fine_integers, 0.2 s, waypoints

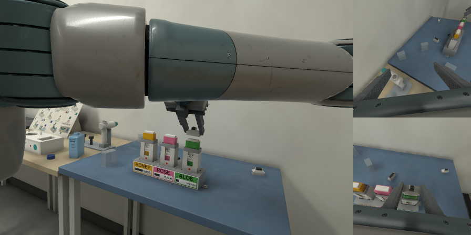R 590 -286 987, 70 -4 -72, -6 -100 0, 50. L 694 285 1036, 44 -63 -64, -82 -57 1, 128. Base. Camera -88 -473 1130, 92 35 -14, 37 -93 7
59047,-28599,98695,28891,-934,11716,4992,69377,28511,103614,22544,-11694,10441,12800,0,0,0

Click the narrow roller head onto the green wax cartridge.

58929,-28568,98105,28889,-931,11713,3817,69385,28523,103607,22537,-11687,10444,12800,0,0,0
